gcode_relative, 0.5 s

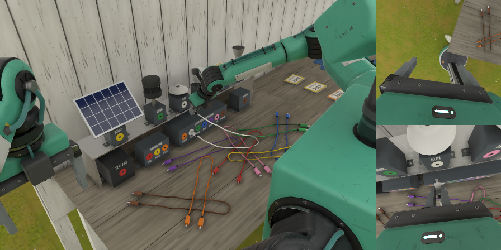R 716 -283 182, 52 -4 -86, -7 -100 0, 13. L 413 389 453, 0 0 -100, 0 -100 0, 110. Base. Camera 18 453 814, 58 -58 -57, -73 -68 -5

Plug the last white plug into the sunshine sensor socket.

T1 G91 G1 X17.3 Y-7.5 Z5.1 A0.0 B0.0 C0.0 S0.2
